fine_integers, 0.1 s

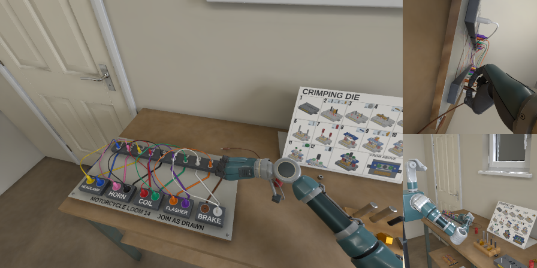R 526 38 908, 66 58 -48, -63 77 6, 0, tips 17 35 107, 21 55 107, 7 45 63, -10 43 55, -22 42 51. Base. Camera 132 17 1431, 70 18 -69, 24 -97 0
52611,3760,90817,-6757,19912,4805,0,1750,3547,10676,2066,5499,10718,661,4479,6281,-974,4337,5548,-2202,4181,5086,0,0,0

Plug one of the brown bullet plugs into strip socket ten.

52591,3740,90453,-6768,19950,4800,0,2145,4748,10075,2094,4398,9996,662,4482,6275,-983,4360,5530,-2171,4182,5088,2,10,-2
